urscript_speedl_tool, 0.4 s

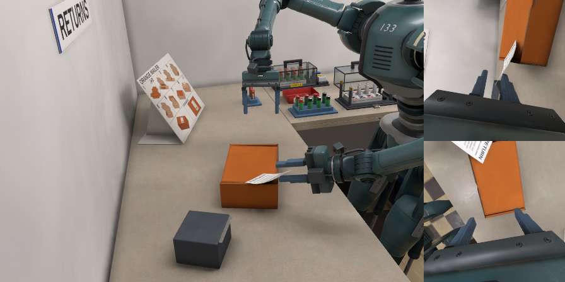R 117 465 1190, -4 98 -21, -99 -1 15, 85. L 141 538 925, -90 21 39, 17 98 -12, 30. Base. Camera 681, -3 43 90, 100 8 0

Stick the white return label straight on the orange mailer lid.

speedl(in_tool([0.000, 0.000, 0.000, 0.00, 0.00, 0.00]), a=5) # right
rq_move(57) # right
speedl(in_tool([-0.004, 0.011, 0.008, -0.12, 0.33, 0.11]), a=5) # left
rq_move(185) # left
set_base([0.000, 0.000, 0.000])
